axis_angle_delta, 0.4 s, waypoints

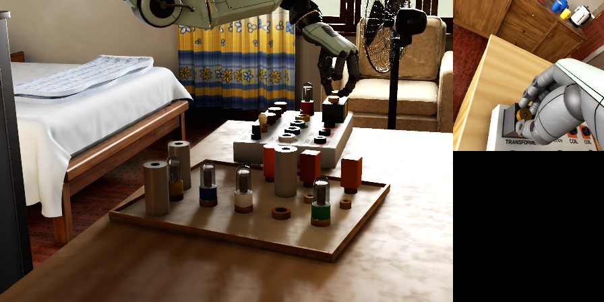R 681 357 114, 0 0 -100, 92 -38 0, 20, tips 19 35 149, 31 74 150, 7 74 149, -13 52 68. Camera 911 -1251 433, -29 91 -28, 95 30 -2

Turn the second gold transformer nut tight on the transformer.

position: 0.0 -0.1 -0.1; rotation: 0.00 -0.01 1.00 31.4; gripper: 2.6; thumb: 0.0 -0.2 -0.1; index: 0.0 0.4 0.0; middle: 0.0 0.4 0.0; ring: 0.0 -0.1 0.2
